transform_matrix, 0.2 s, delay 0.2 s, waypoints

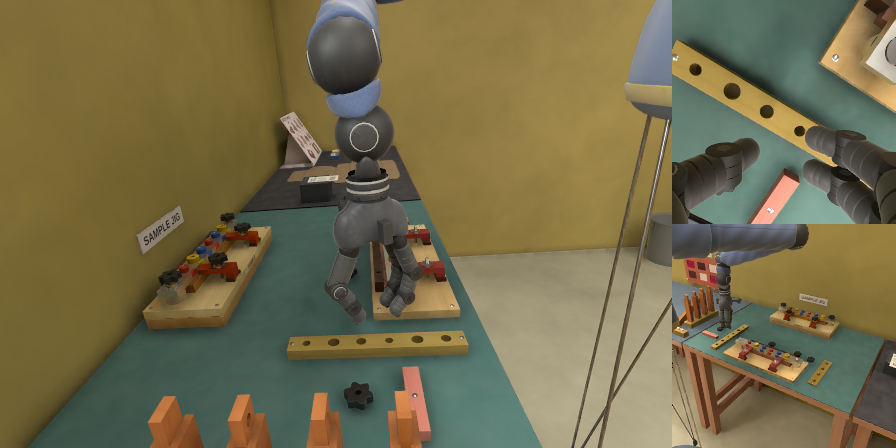R 575 89 94, 0 0 -100, -82 -58 0, 36, tips 0 -32 176, 15 27 178, -15 27 177. Camera 511 585 426, 21 -91 -36, -98 -19 -9
matrix: 0.578 -0.816 -0.002 0.575 -0.816 -0.578 -0.001 0.089 -0.001 0.002 -1.000 0.094; gripper: 0.036; thumb: 0.000 -0.032 0.176; index: 0.015 0.027 0.178; middle: -0.015 0.027 0.177

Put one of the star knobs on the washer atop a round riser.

matrix: 0.545 -0.838 0.004 0.580 -0.838 -0.545 0.000 0.118 0.003 -0.004 -1.000 0.090; gripper: 0.037; thumb: 0.000 -0.031 0.177; index: 0.015 0.029 0.178; middle: -0.015 0.028 0.178
